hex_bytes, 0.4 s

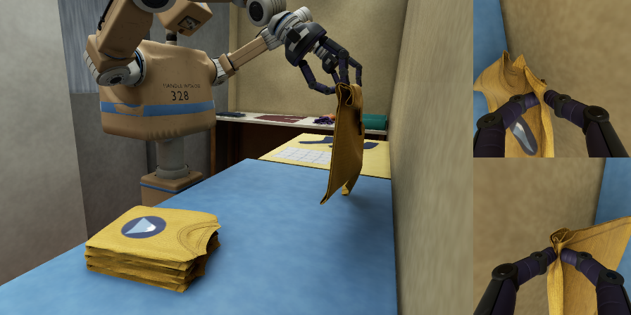R 219 -6 602, 67 66 -34, -59 75 30, 1, tips 0 -2 144, 0 16 145. L 410 -6 978, 67 66 -34, 59 -75 -30, 0, tips 0 -2 143, 0 -18 144. Base. Camera 1169, 1 26 97, 100 -2 0

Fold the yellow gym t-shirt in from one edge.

806A0B7907818117EDFFF8008008008008008007FE5F57888767F87F5FFF800800800800800800800800800
